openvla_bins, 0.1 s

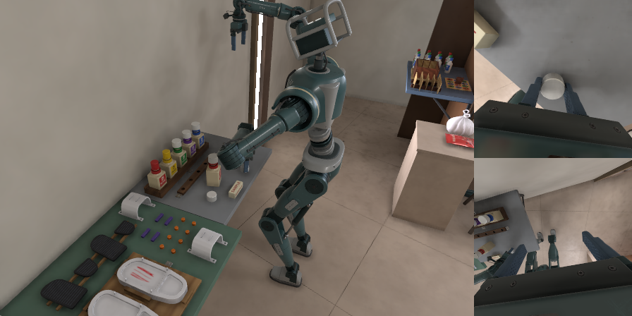R 9 -599 1738, -1 81 58, 42 -52 74, 110. L 36 43 1598, -2 81 58, -24 -57 79, 43. Base. Camera 985, 1 -81 -58

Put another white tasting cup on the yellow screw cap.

128 128 128 128 128 128 255 124 123 123 128 127 127 90 128 128 128
